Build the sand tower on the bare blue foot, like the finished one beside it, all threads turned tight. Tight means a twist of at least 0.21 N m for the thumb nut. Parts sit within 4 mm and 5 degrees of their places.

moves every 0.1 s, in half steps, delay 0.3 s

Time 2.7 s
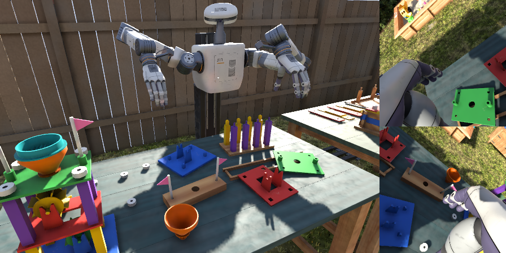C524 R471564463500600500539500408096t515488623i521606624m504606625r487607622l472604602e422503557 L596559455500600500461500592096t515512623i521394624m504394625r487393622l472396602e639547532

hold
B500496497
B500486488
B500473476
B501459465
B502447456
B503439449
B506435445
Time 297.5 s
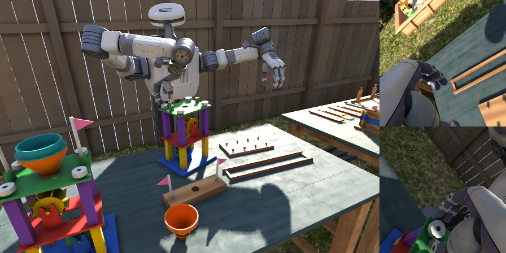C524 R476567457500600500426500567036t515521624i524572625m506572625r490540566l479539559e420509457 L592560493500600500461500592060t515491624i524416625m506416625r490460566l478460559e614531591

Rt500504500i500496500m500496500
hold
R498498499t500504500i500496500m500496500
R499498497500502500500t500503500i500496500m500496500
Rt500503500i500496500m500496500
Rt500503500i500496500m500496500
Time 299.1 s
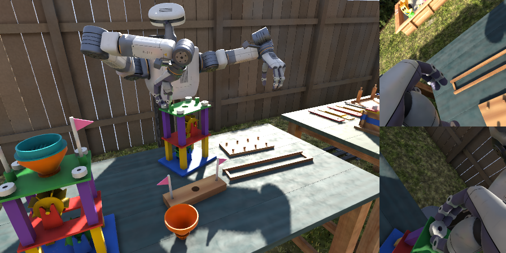C524 R476567457500600500427500568021t515528624i523564625m506564624r490540561l479539556e419509457 L592560493500600500461500592060t515491624i524416625m506416625r490460566l478460559e614531591

R501508498500586500500
R500508500501586498500
R500506500501586498500r500501499l500501498
R501506498501588498500
R501508498502588501500
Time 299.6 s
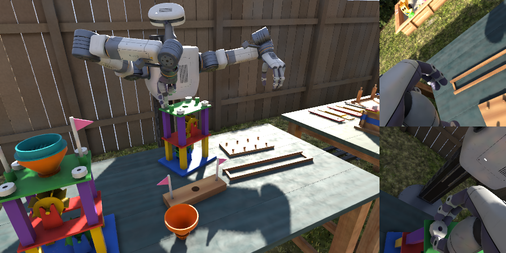C524 R476567457500600499478501598020t515528624i524563625m506564624r490541558l479540553e411512457 L592560493500600500461500592060t515491624i524416625m506416625r490460566l478460559e614531591

R501506498502588501500r499501499l500501499
R501506498500574500500
R501506498500556500500
R501508498500538500500
R501500498500488500500
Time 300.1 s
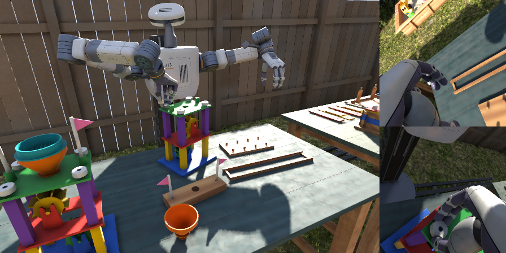C524 R476567457500600500547500588020t513528623i524563624m506565624r490542556l478542551e394515462 L592560493500600500461500592060t515491624i524416625m506416625r490460566l478460559e614531591

Rt509525491r500501500
R503502497
hold
hold
R500504500500508500500
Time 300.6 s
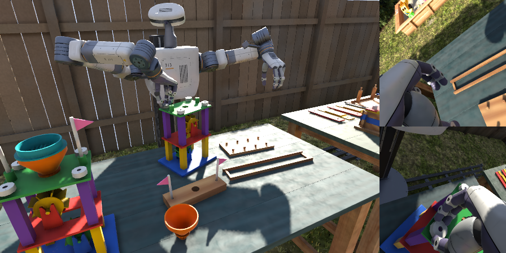C524 R476567457500600500554500584020t514529623i524563624m506565625r490542556l478542550e390516463 L593560493500600500461500592060t515491624i524416625m506416625r490460566l478460559e614531591

R503504499500526500500
R501506498500544500500
R500506500500552500500
R498506499500554500500
R501506498500554500500
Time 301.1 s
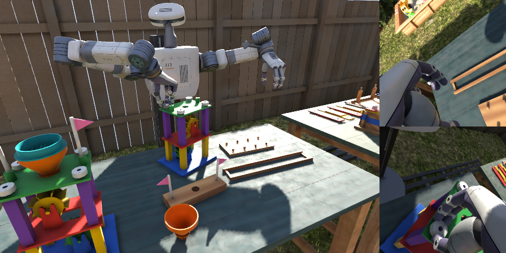C524 R476567457500600500562501578020t513529623i524563624m506565625r490543556l478542550e389516464 L593560493500600500461500592060t515491624i524416625m506416625r490460566l478460559e614531591

R501508496500546500500
R501506496500528500500t511525491m499486494
R501506496500512500500
hold
hold
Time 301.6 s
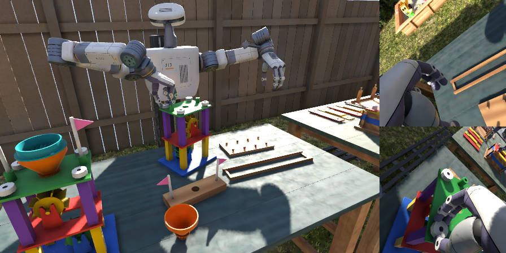C524 R476568458500600500588500548019t510529623i524562624m507566625r490543556l478542550e380517469 L592560493500600500461500592060t515491624i524416625m506416625r490460566l478460559e614531591

R499506496500504500500
R499508496500518500500t512525491
R499508496500538500500
R501506498500536500500
R499506496
hold
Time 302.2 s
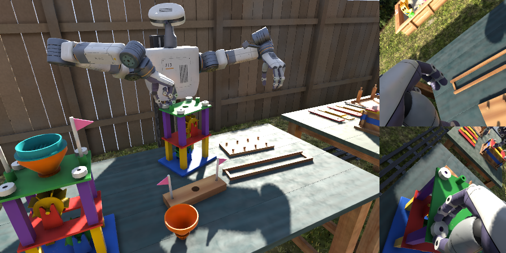C524 R476568458500600499590500544019t512529623i524561624m506566624r490543556l478542550e379517470 L592560493500600500461500592060t515491624i524416625m506416625r490460566l478460559e614531591

R500506494501504503500
Rt512526491m499485495
hold
R499506496500502500500t508516495i499495498m499491497
R499504496500500500500t501503500i500499500m500498500
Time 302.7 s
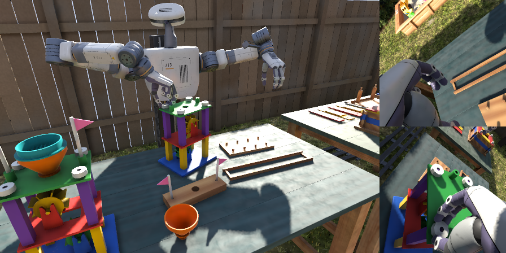C524 R476568458500600499595500530019t513529623i524561624m506566624r490543556l478542550e376517472 L592560493500600500461500592060t515491624i524416625m506416625r490460566l478460559e614531591

R499500496500498500500t499498500i500502500m500501500
R499498496t500496500i500504500m500503500
R501496498500498500500t501493500i500507501m500506500r500499501l500499501
Rt502494500i499509501m500507500r500498504l501497503
Ri499509501m500504500r500499503l500499504
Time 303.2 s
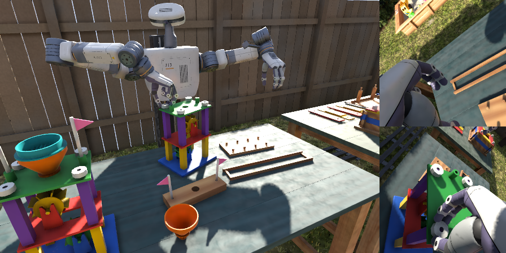C524 R476567457500600499595500531022t513527624i524562624m507567625r490543556l478542550e376517472 L592560493500600500461500592060t515491624i524416625m506416625r490460566l478460559e614531591

R500500500t501499500i499505500m499500500r500499507l501498504
Ri500501500m500498500l501499505
Rt501496500i500504500m500503500
Rt501484501i500516501m500516501r500500502l500501503
R500498500t500472501i500527501m500528501r500500502l500500502
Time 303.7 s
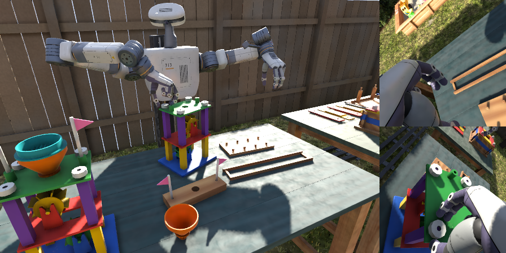C524 R476567457500600499595500532038t514521624i523573625m506574625r490541560l478540554e376517472 L592560493500600500461500592060t515491624i524416625m506416625r490460566l478460559e614531591

R500494500t501475500i500524500m500528500e503490503
R500490500t500482498m500518499
R501474498500502500500i500507498
R504454493500506500500
R516454463501518498500
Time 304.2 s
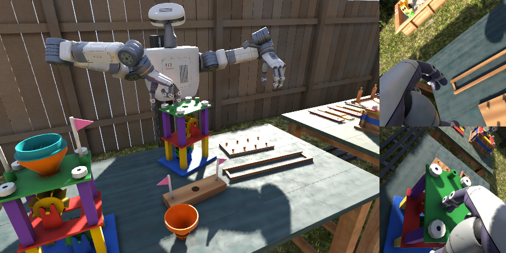C524 R476567457500600499595500532088t515496625i524599626m507599626r490541566l479539559e377517472 L592560493500600500461500592060t515491624i524416625m506416625r490460566l478460559e614531591

R531470426501534496500e529476488
R542498392502550494500e539478481
R545520374500560494500e544480478
R541538368500570492500e544486478
R534544370501574490500e541498475
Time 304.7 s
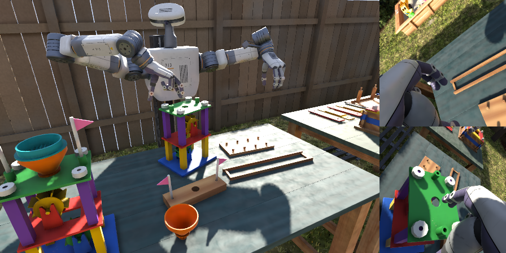C524 R479558450501600500598499520096t515488623i524606624m506606625r490541566l479539559e379513471 L592560493500600500461500592060t515491624i524416625m506416625r490460566l478460559e614531591

R526550376503576490500e540510473
R521552379504576489500e539524468
R518554382505576489500e545524468
R515554383505576489500e550530465
R512558386507576490500e559532464
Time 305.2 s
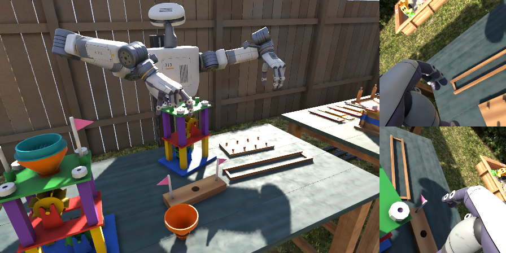C524 R488566420507600500593493465096t515488623i524606624m506606625r490541566l479539559e390511466 L592560493500600500461500592060t515491624i524416625m506416625r490460566l478460559e614531591

R508562385507576490500e569530465
R504568384509576490500e576540465
R501574381509574490500e584552465
R496580384509570490500e592560468
R493580393509562492500e596562475
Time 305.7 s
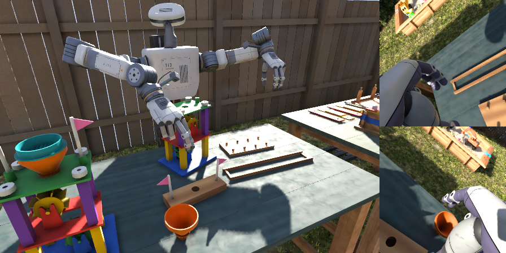C524 R492579392516599499553491416096t515488623i524606624m506606625r490541566l479539559e403518457 L592560493500600500461500592060t515491624i524416625m506416625r490460566l478460559e614531591

R491574414508550494500e587562483
R493568435508538494500e574560491
R492556458503526497500
R495546475503518499500
R497526489500510500500
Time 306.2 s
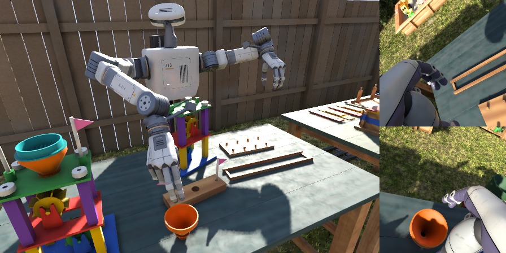C524 R491597366522598498502498400096t515488623i524606624m506606625r490541566l479539559e425532450 L592560493500600500461500592060t515491624i524416625m506416625r490460566l478460559e614531591

hold
R500502500500502500500
hold
hold
R504518499498500499500
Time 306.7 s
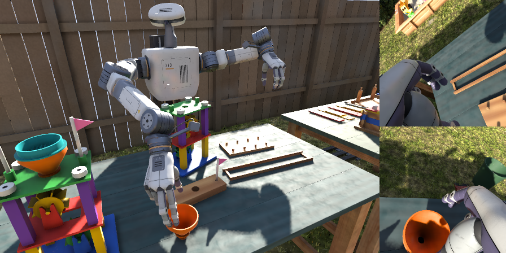C524 R490606359523597497488500401096t515488623i524606624m506606625r490541566l479539559e433540450 L592560493500600500461500592060t515491624i524416625m506416625r490460566l478460559e614531591

R507534498
R509546499
R509542497
R509532499
R506520500
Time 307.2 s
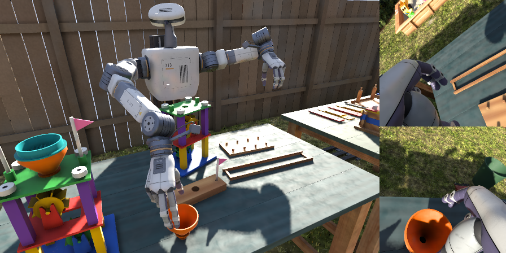C524 R491609360524597497488500401096t515488623i524606624m506606625r490541566l479539559e434542450 L592560493500600500461500592060t515491624i524416625m506416625r490460566l478460559e614531591

R502510501
hold
hold
hold
R500500500t500504501i500495501m500495500
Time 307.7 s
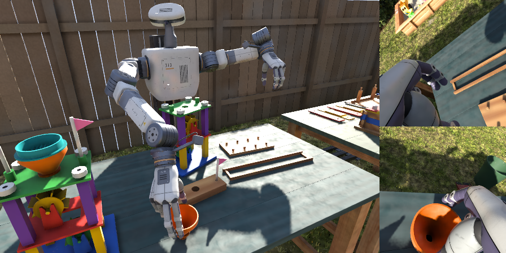C524 R493616359524597497488500401096t515488623i524606624m506606625r490541566l479539559e437547450 L592560493500600500461500592060t515491624i524416625m506416625r490460566l478460559e614531591

R503502499
Rt500507501i500493501m500495500
Rt500507500i500494500m500495500
Rm500495500
Rt500499500i500501500m500495500
Rt500506501i500497500m500498500
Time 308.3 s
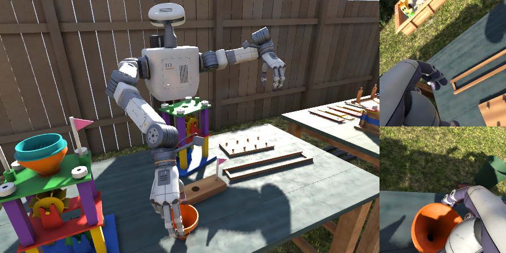C524 R493617359524597497488500401091t515494624i523599626m506601625r490541566l479539559e438547450 L592560493500600500461500592060t515491624i524416625m506416625r490460566l478460559e614531591

Rt500515502i500492501m500495500r500500498l500501498
Rt500525501i500489501m500492500r500500497l501500497
R500494500t501526501i499488502m500489500l501501497
R500484500i499487502m500488500r500500497l501501497
R498474499r500500497
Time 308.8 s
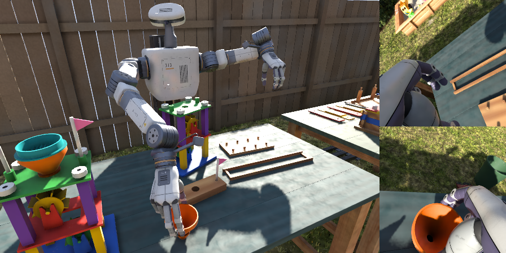C524 R493617359524597497488500401086t515496624i524597625m506598625r490541565l478539558e438547450 L592560493500600500461500592060t515491624i524416625m506416625r490460566l478460559e614531591

R497466501l500500498
R504456508500496500500i499487501r500500497l500500498
R511438518499488502500e477450499
R522420538499476504500r500501497l500501498e464432501
R532404560498466506500
